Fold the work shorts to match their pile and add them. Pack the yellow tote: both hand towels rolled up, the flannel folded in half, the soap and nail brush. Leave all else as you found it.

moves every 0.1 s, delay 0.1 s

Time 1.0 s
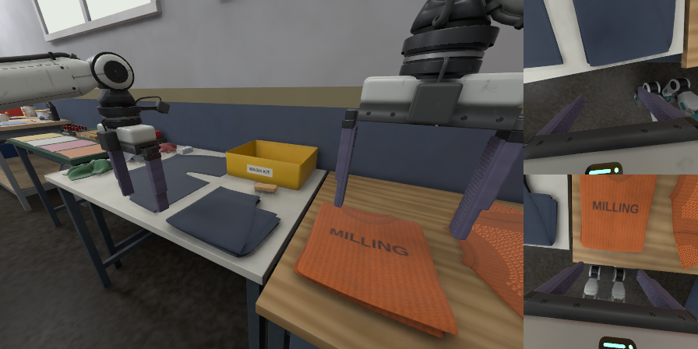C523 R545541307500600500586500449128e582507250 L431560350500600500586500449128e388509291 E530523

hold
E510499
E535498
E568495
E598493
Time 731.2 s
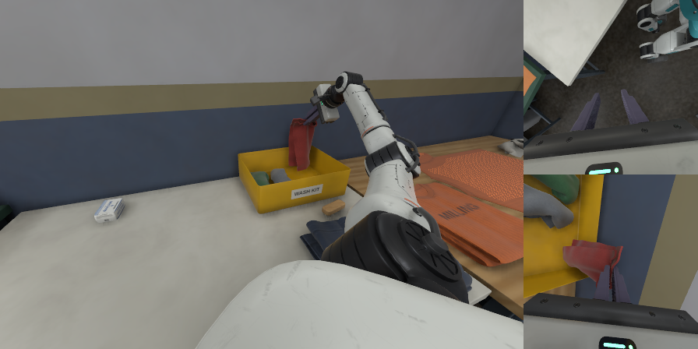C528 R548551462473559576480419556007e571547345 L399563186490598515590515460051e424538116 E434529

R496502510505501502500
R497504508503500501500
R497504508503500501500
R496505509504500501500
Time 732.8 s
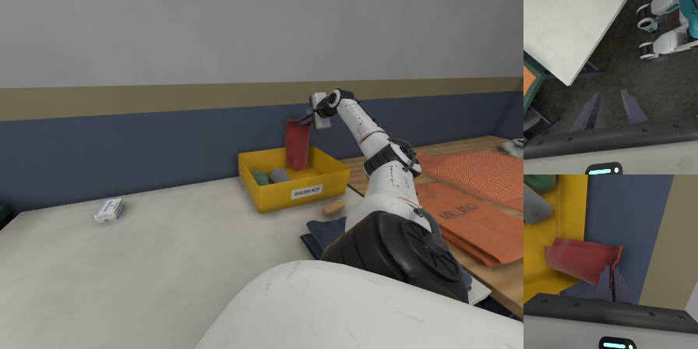C528 R545555471471547583485412545007e571548345 L399563186490598515590515460051e424538116 E434529

hold
hold
R502501495499500499500
R504503489497500499500
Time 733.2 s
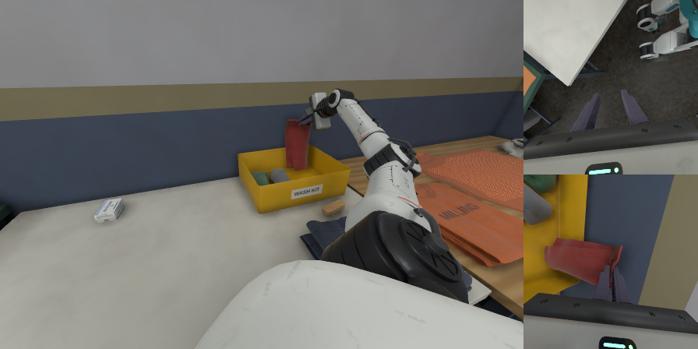C528 R545555471471547583484412545007e571548345 L399563186490598515590515459051e424538116 E434529

R505503486496500499500
R505503487496500499500
R505503487496500498500
R505503487496500498500
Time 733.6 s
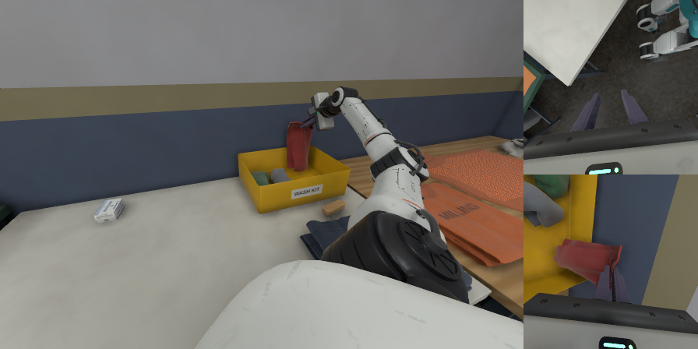C528 R547556465472553580483415550007e574549343 L399563186490598515590515460051e424538116 E434529

R505503487496500498500
R505503487496500499500
R505505487495500499500e502503499
R505507487495499498500
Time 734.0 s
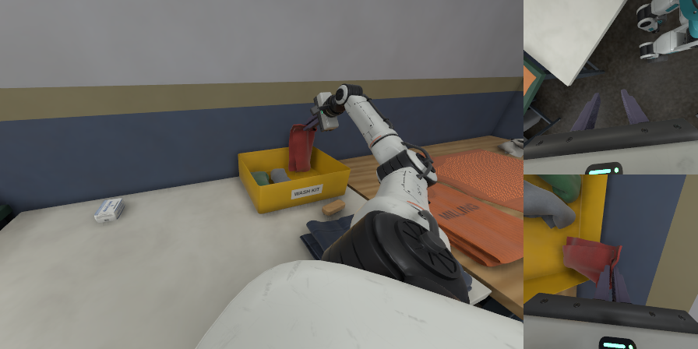C528 R549558460473558577481419555007e577550341 L399563187490598515590515460051e424538116 E434529

R504507487495499498500
R505507487494500498500
R504507487494500498500
R504508487494500498500
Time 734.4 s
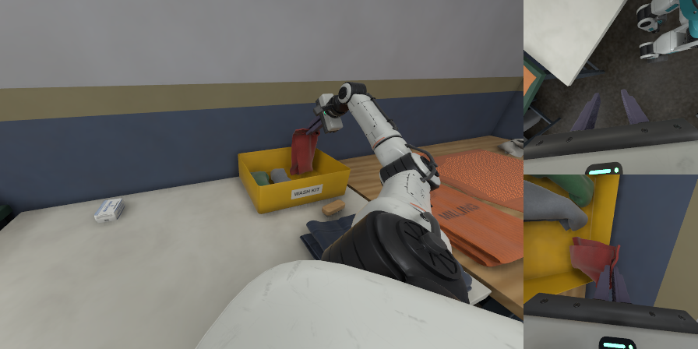C528 R551561454474565572478424561007e578551340 L399563187490598515590515459051e424538116 E434529

R505508487494500498500
R504507487494500498500
R504508488494500498500
R504509489494500498500
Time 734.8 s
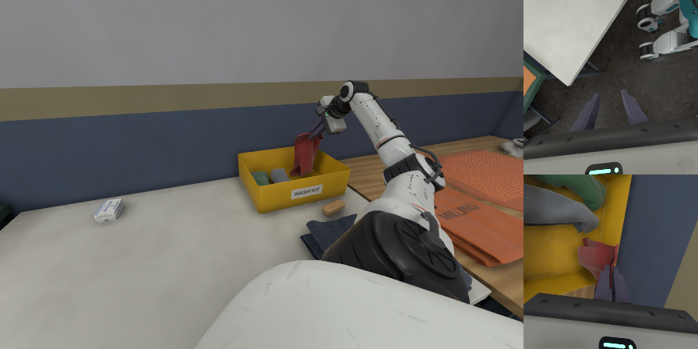C528 R553564448476571566476430567007e579551338 L399563186490598515590515460051e424538116 E434529

R504510489493500497500
R504510489492500497500
R503509489493500497500
R503509490494500498500
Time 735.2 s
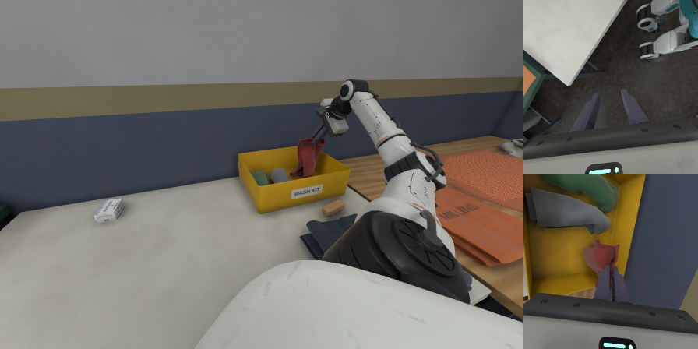C528 R555568444479578559474438574007e580550338 L399563186490598515590515460051e424538116 E434529

R502505494496500499500
R501502498
hold
hold
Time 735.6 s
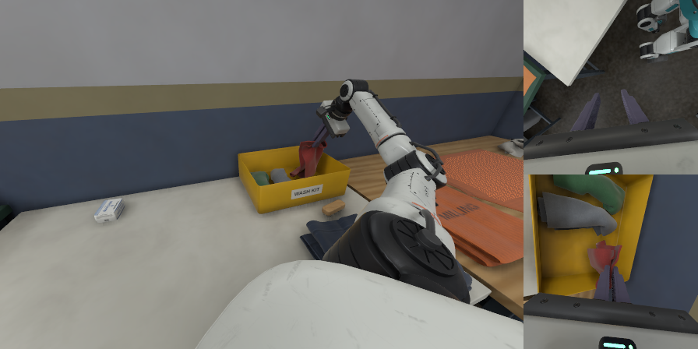C528 R555570441480581555473442577007e579550338 L399563186490598515590515460051e424538116 E434529

hold
hold
hold
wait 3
R501488496502500501500
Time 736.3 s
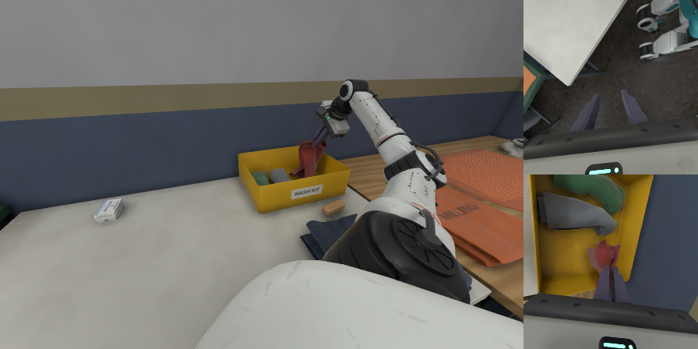C528 R555570441480581555473442577007e579550338 L399563186490598515590515460051e424538116 E434529

R503476493504500501500
R504472491505500501500e504503496
R503473492505500502500e503505496
R502473492505500503500e502503498
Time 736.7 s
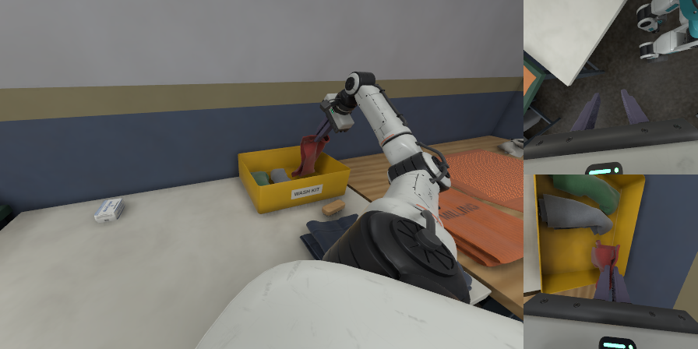C528 R556562439479578559474437573007e581550337 L399563187490598515590515460051e424538116 E434529

R503472492506500502500
R503472492506500502500
R503472492505500502500
R503471489506500502500
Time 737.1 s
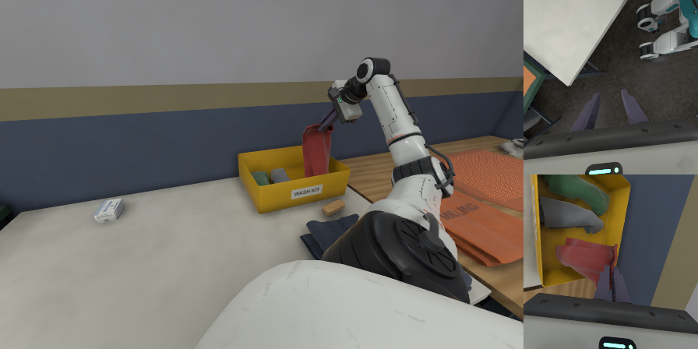C528 R557550435477572566476430568007e582551336 L399563187490598515590515459051e424538116 E434529

R504470486508500503500
R506470484509500503500
R506470484509500503500
R505469484508500503500e502505497
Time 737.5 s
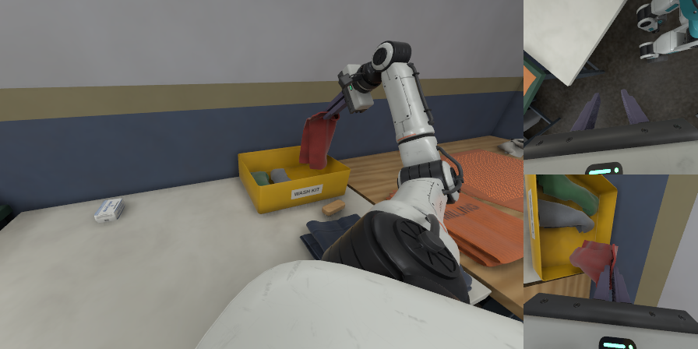C528 R559537430474563573479423560007e585552333 L399563186490598515590515460051e424538116 E434529

R505471484507500503500
R506482482505500502500
R507493481
R507498480
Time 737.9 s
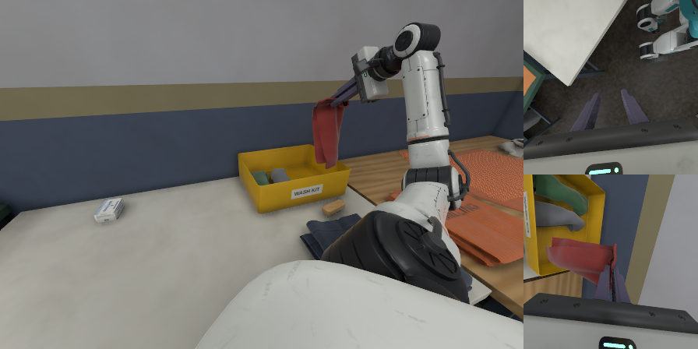C528 R562525422472554579482416551007e586554331 L399563186491598515590515460051e424538116 E434529

R506499480
R506499480
R507499480
R507499480
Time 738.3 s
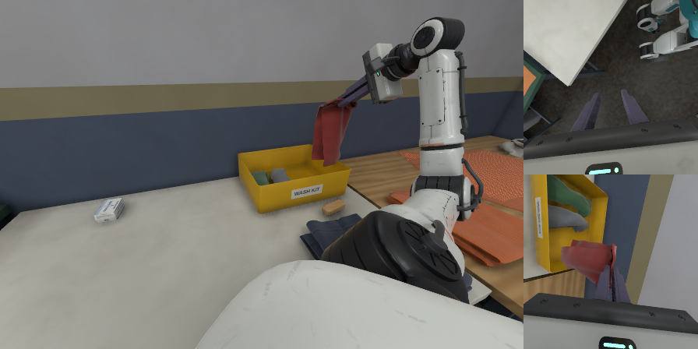C528 R564525413472554580482416551007e589556328 L399563186490598515590515460051e424538116 E434529

R507500481e510501486
R505508486498499499500e511501484
R503516491496499499500e510501485
R502521494495500499500e511500483
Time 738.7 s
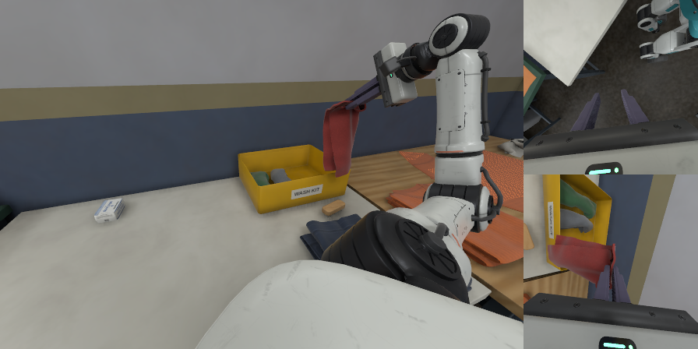C528 R567526405473555579481416552007e592558322 L399563187490598515590515460051e424538116 E434529

R502522494495500498500
R503520494495500498500
R503520495495500498500
R502519497495500499500
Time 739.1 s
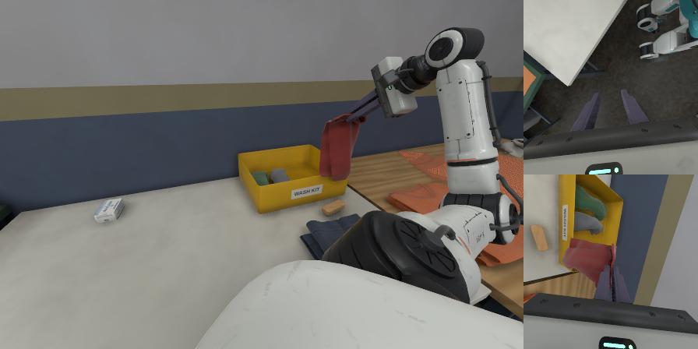C528 R568535403474561575479421558007e596559316 L399563186491598515590515460051e424538116 E434529

R500517500495499499500
R499517501495500498500
R499517501496500498500
R500516501496500499500
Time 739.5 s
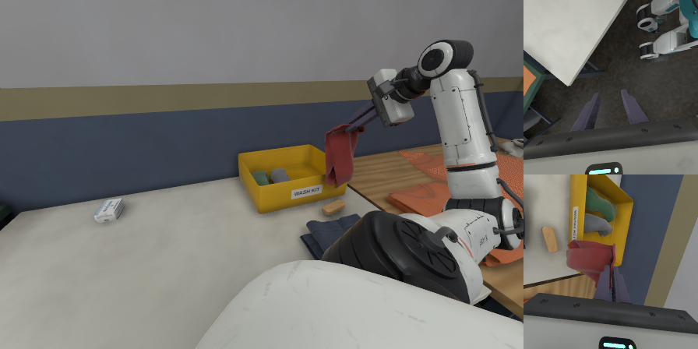C528 R568543402475567570478426563007e596560315 L399563186490598515590515459051e424538116 E434529

R500516502496500499500
R499516502496500498500
R500515501496500498500
R500509500497500499500
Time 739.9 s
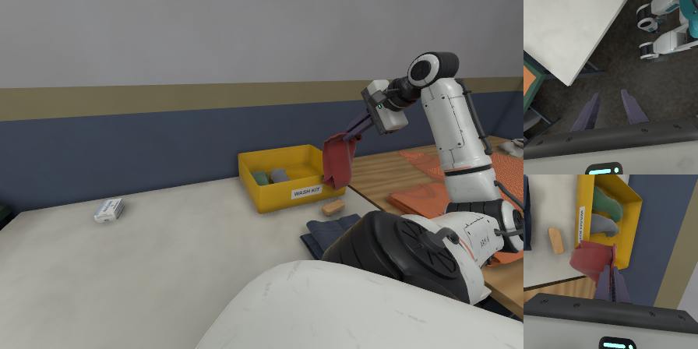C528 R568550403477571566476430567007e597561314 L399563186490598515590515459051e424538116 E434529

hold
R500500500
hold
hold
R500499499
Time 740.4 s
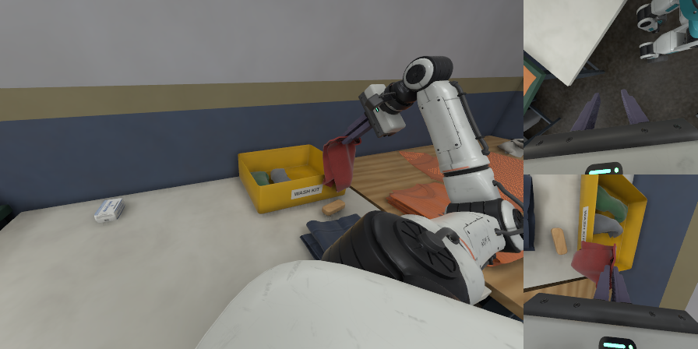C528 R568552403477573564476432569007e597561314 L399563186490598515590515460051e424538116 E434529

R502494493502500500500
R504490487503500501500
R506488484504500502500
R505487484504500502500e501507493
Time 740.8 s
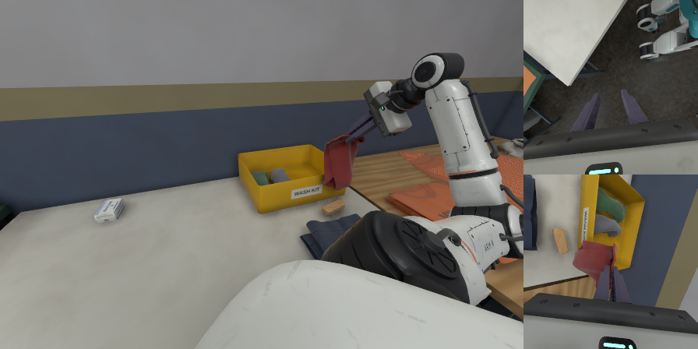C528 R569549399477571567476429567007e597562312 L399563186490598515590515460051e424538116 E434529

R505487484504500502500e501508493
R505487484504500501500e501505494
R505487484504500501500
R505487485504500502500
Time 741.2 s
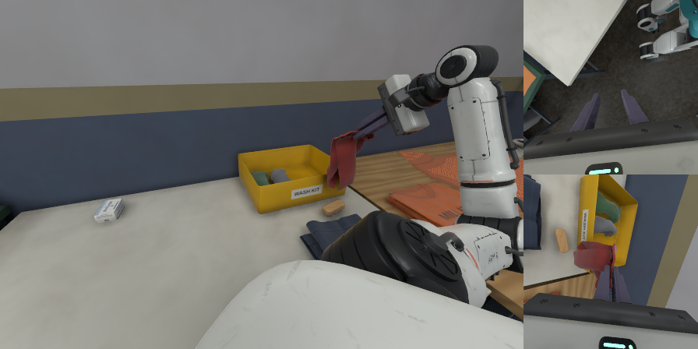C528 R572544392475566571478424562007e598565308 L399563187490598515590515460051e424538116 E434529

R505487485504500502500
R505488485504500501500
R503493491
R501497497
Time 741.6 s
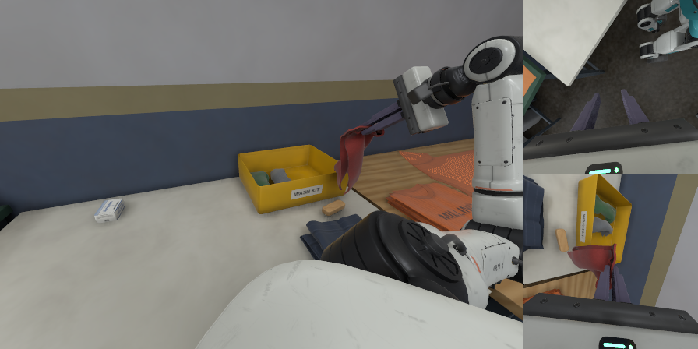C528 R574539386474561575480420557007e599566306 L399563187490598515590515459051e424538116 E434529

hold
hold
hold
hold
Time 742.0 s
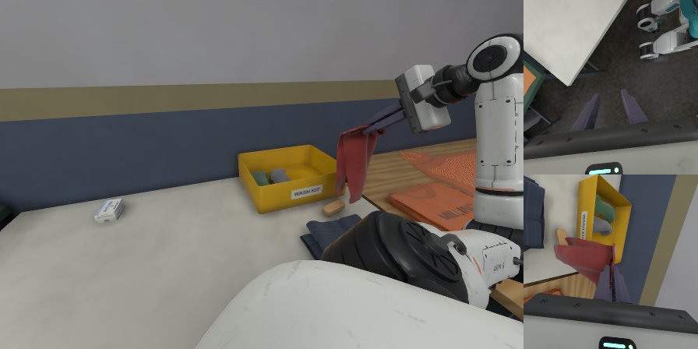C528 R574538386474561575480421557007e599566305 L399563186490598515590515459051e424538116 E434529

hold
hold
hold
hold
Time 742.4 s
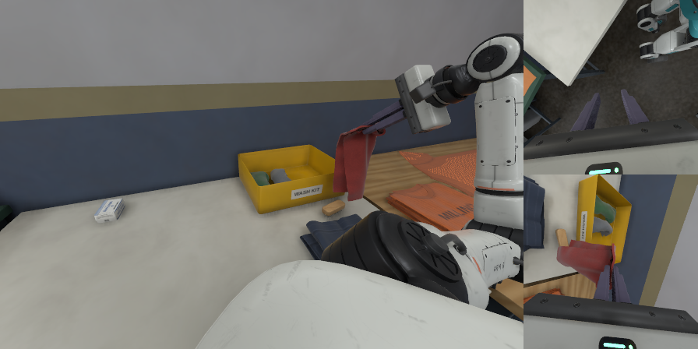C528 R574538386474561575480421557007e599566305 L399563186490598515590515460051e424538116 E434529

hold
hold
hold
hold
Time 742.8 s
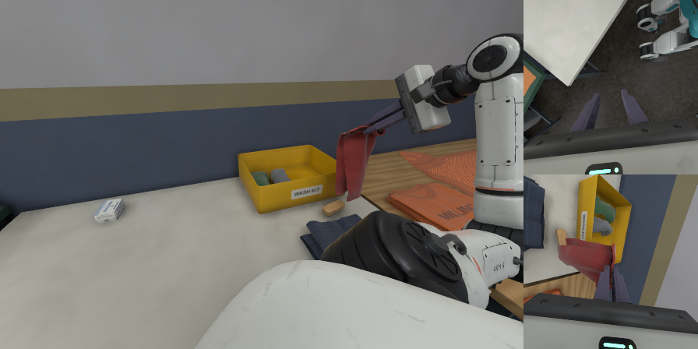C528 R574538386474561575480421557007e599566305 L399563186490598515590515460051e424538116 E434529

hold
hold
hold
hold
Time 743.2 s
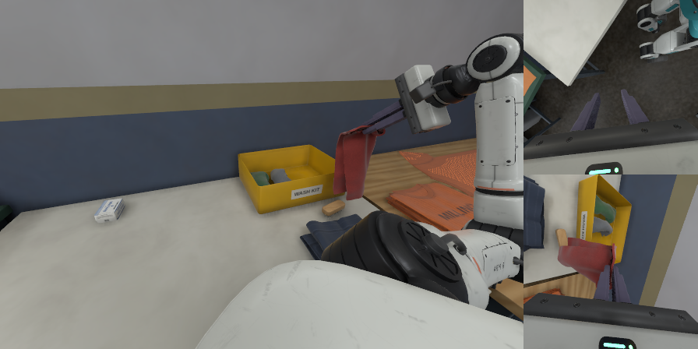C528 R574538386474561575480421557007e599566305 L399563186490598515590515460051e424538116 E434529

hold
hold
hold
hold
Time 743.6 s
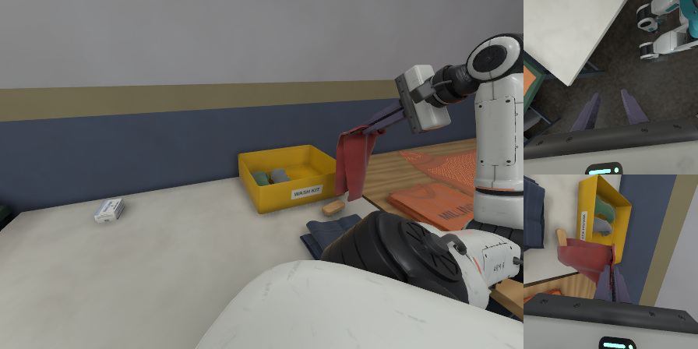C528 R574538386474561575480421557007e599566305 L399563186490598515590515460051e424538116 E434529

hold
hold
hold
hold
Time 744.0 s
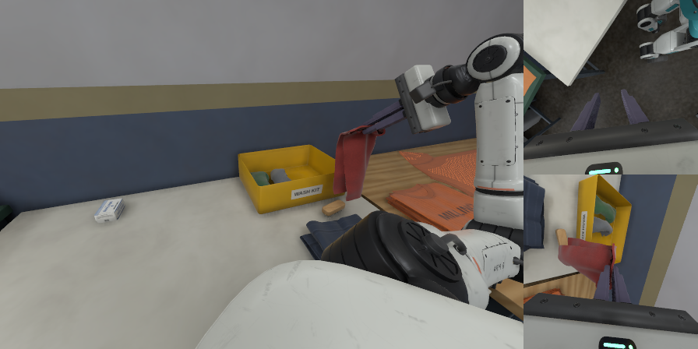C528 R574538386474561575480421557007e599566305 L399563186490598515590515460051e424538116 E434529

hold
hold
hold
hold
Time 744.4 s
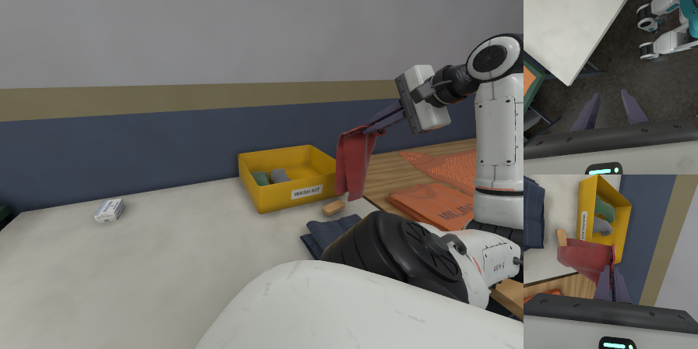C528 R574538386474561575480421557007e599566305 L399563186490598515590515460051e424538116 E434529

hold
hold
hold
hold
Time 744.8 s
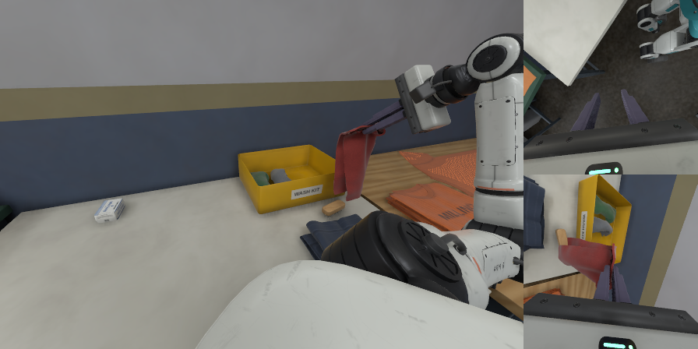C528 R574538386474561575480421557007e599566305 L399563186490598515590515460051e424538116 E434529

hold
hold
hold
hold
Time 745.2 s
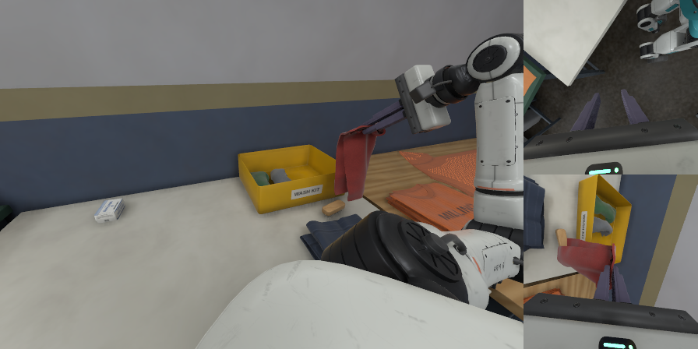C528 R574538386474561575480421557007e599566305 L399563186490598515590515460051e424538116 E434529

hold
hold
hold
hold
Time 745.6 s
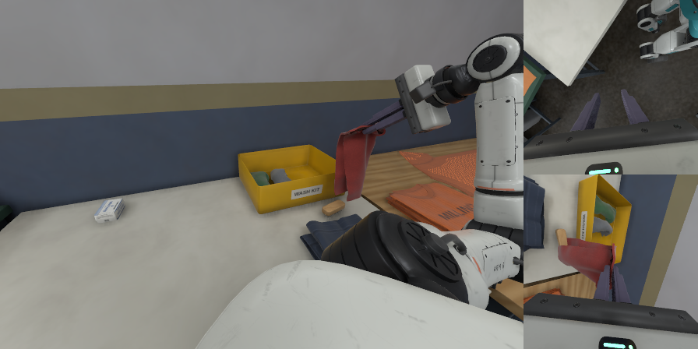C528 R574538386474561575480421557007e599566305 L399563186490598515590515460051e424538116 E434529

R498504505499500500500
R496508511498500500500
R496509513497500499500
R496509512497500499500
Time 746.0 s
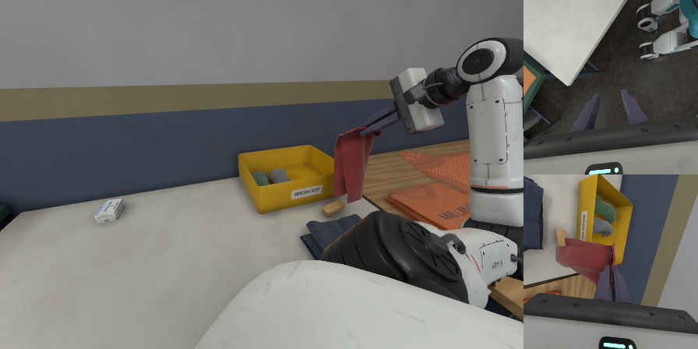C528 R573541389474563573479422559007e599566306 L399563186490598515590515459051e424538116 E434529

R496509512498500499500
R496509512498500499500
R496509512497500499500
R496508512497500499500
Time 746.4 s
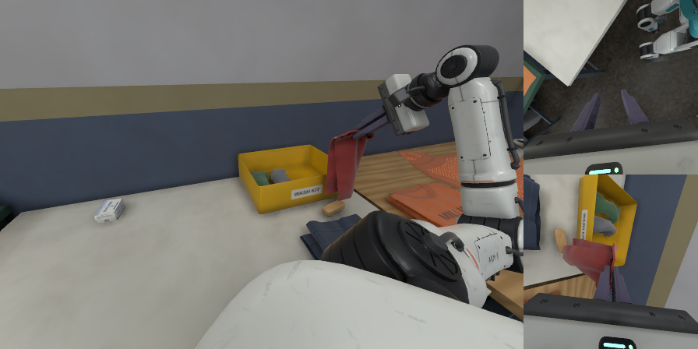C528 R571545394475566571478425562007e598564308 L399563186490598515590515459051e424538116 E434529

R496507513497500499500
R496506514497500498500
R496505514497500498500
R495505514497500499500
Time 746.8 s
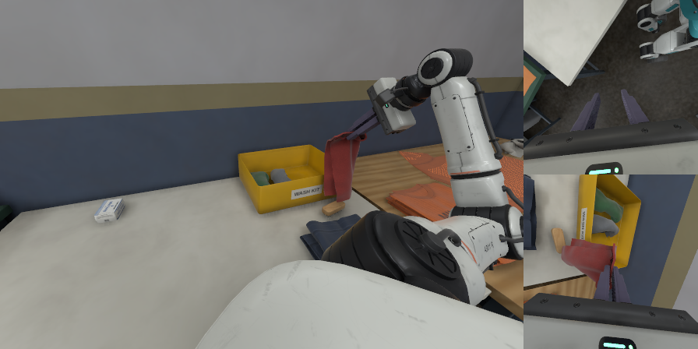C528 R569548400476570567476429566007e597562312 L399563186490598515590515460051e424538116 E434529

R495504514497500499500
R495504515497500499500
R495504516496500499500
R495503517496500498500
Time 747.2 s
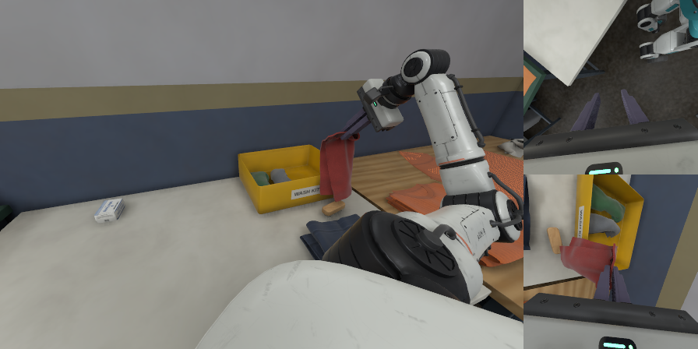C528 R567550406477574563475432569007e596558316 L399563186490598515590515460051e424538116 E434529

R494502517497501498500
R494502517497501499500
R494503517496500499500
R494503518496500498500
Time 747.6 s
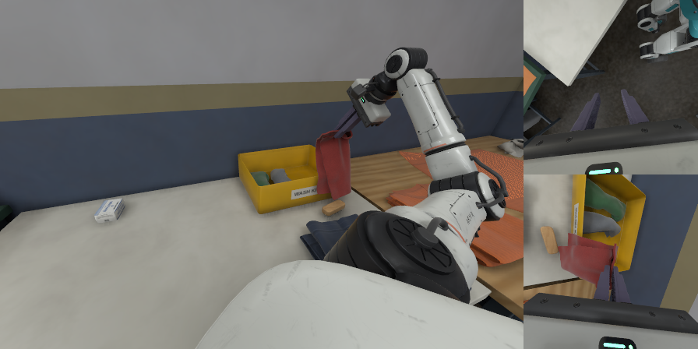C528 R565551414479578559474437573007e593553323 L399563186490598515590515460051e424538116 E434529

R494502518497500498500
R494502517497500498500
R495505516497500499500
R495508515498500499500
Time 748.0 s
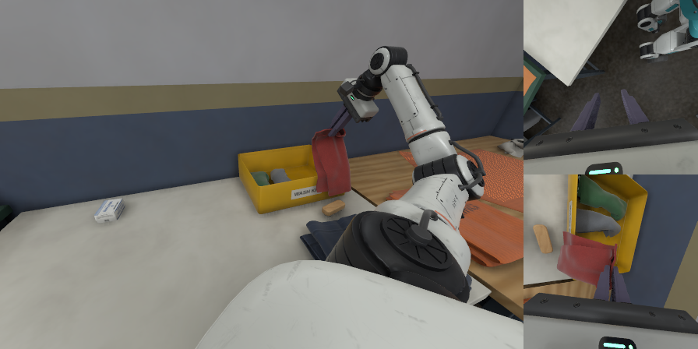C528 R562552422480582554473442577007e588548330 L399563186490598515590515460051e424538116 E434529

R495510515498501499500
R495509515498501499500
R495509515498500499500
R495510514498500499500
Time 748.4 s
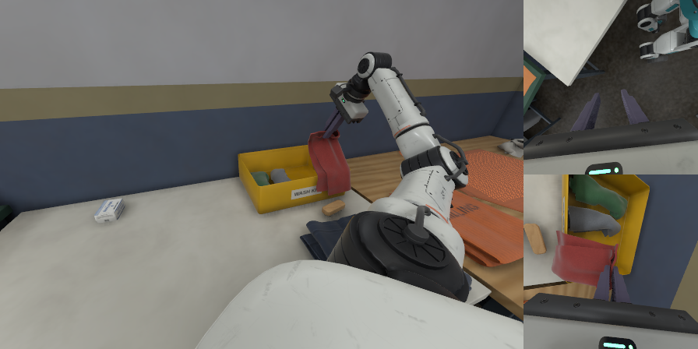C528 R560556428481584552472445579007e584546334 L399563186490598515590515460051e424538116 E434529

R495510514498500499500
R495510514498500499500
R496511513498500499500
R496513511
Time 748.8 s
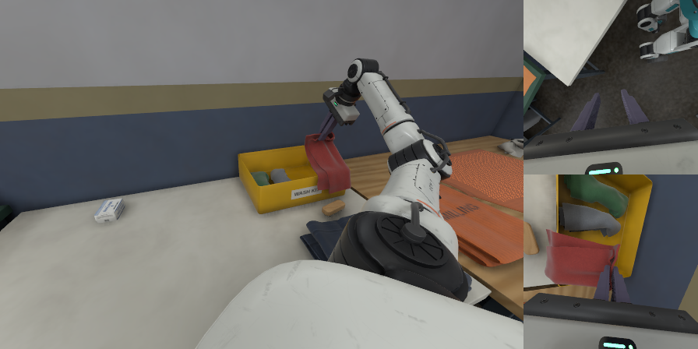C528 R558561434482586549471448581007e580544339 L399563186490598515590515460051e424538116 E434529

R497514509499500499500
R497514509499500499500
R496515509
R497515510499500500500
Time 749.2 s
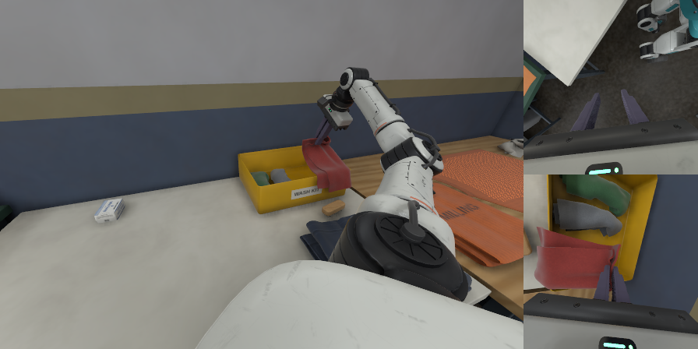C528 R556567439483587547471450582007e577543341 L399563186490598515590515460051e424538116 E434529

R497514510498500500500
R497514509
R497514507
R498513505500500499500
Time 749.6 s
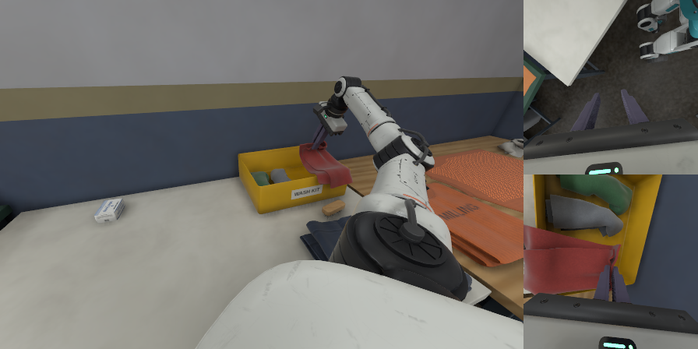C528 R555573443483587545471452582007e574543343 L399563186491598515590515459051e424538116 E434529

R498513505
R499513505
R499512505
R498512504
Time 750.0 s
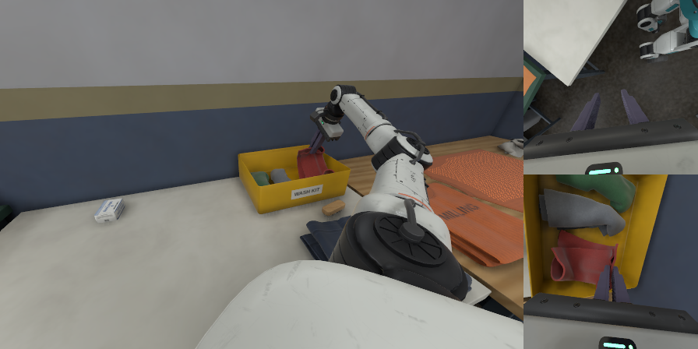C528 R555579445484588545470452583007e574543343 L399563186490598515590515460051e424538116 E434529

R498513504
R499512504
R499507503
hold
